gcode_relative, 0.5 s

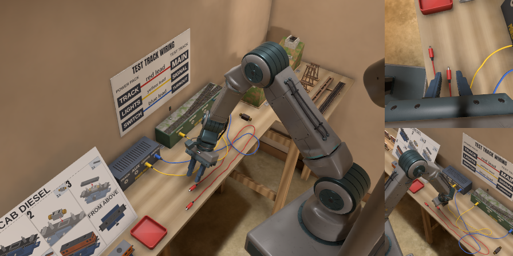R 490 168 70, -8 44 -90, 99 17 -1, 30. Camera -186 676 1104, 58 -43 -69, -59 -80 0

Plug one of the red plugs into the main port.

G91 G1 X-1.1 Y-0.7 Z-45.1 A0.0 B0.0 C-0.3 S24.6
